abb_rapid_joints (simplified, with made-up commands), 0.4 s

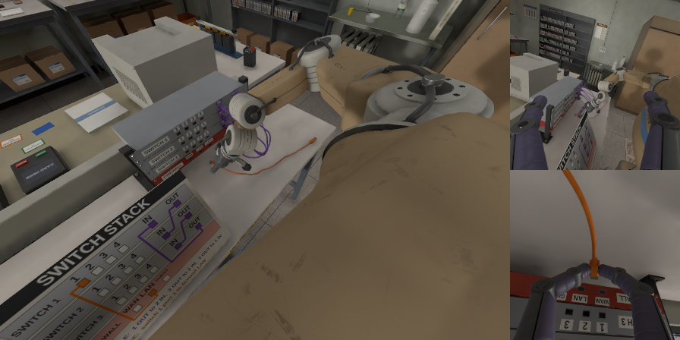R joints 75 50 -103 117 -48 -45 39, 417 -262 874, 51 8 -86, -21 98 -4, 7, tips 0 -13 144, 0 11 144. L joints 36 75 -2 130 -31 37 -152, 319 180 1325, 20 -98 -7, -93 -21 30, 126, tips 0 75 146, 0 -74 147. Torso joints 556. Base. Head -50 56. Camera 63 -54 1414, 36 -43 -83, -77 -64 0
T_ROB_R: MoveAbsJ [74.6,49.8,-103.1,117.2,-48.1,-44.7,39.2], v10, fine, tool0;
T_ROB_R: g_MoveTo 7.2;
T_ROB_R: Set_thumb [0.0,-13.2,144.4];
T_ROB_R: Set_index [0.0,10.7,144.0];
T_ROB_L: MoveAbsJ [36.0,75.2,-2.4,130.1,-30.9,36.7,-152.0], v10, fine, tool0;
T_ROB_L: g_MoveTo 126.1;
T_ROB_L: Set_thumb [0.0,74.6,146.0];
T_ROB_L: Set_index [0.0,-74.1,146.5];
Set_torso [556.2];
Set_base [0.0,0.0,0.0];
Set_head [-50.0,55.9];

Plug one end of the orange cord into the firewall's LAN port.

T_ROB_R: MoveAbsJ [76.0,41.0,-100.0,106.1,-58.0,-44.0,53.5], v150, fine, tool0;
T_ROB_R: g_MoveTo 0.0;
T_ROB_R: Set_thumb [0.0,11.6,130.2];
T_ROB_R: Set_index [0.0,-23.3,122.0];
T_ROB_L: MoveAbsJ [35.8,75.2,-2.3,130.2,-30.8,36.7,-151.9], v10, fine, tool0;
Set_base [0.1,0.0,0.0];
